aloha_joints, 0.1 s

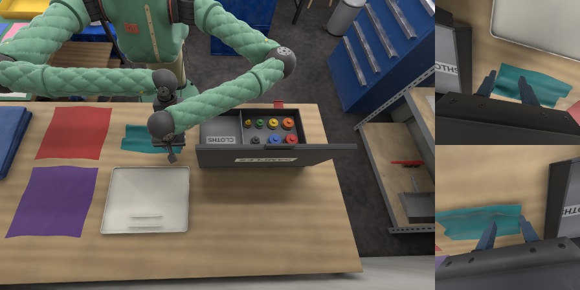R joints 101 13 -92 106 93 -87 92, 640 177 81, 12 0 -99, -3 100 -1, 48. L joints 98 44 -91 103 102 -96 -119, 754 187 81, -12 0 -99, 3 -100 0, 48. Torso joints 441. Base. Camera 1091 321 825, -42 5 -91, 2 100 4
[1.706, 0.770, -1.587, 1.799, 1.777, -1.683, -2.069, 0.44, 1.769, 0.221, -1.614, 1.857, 1.626, -1.526, 1.606, 0.44, 0.441, 0.000, 0.000, 0.000]

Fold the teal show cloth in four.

[1.704, 0.767, -1.584, 1.794, 1.777, -1.689, -2.100, 0.44, 1.768, 0.207, -1.612, 1.843, 1.622, -1.523, 1.631, 0.44, 0.441, 0.000, 0.000, 0.000]
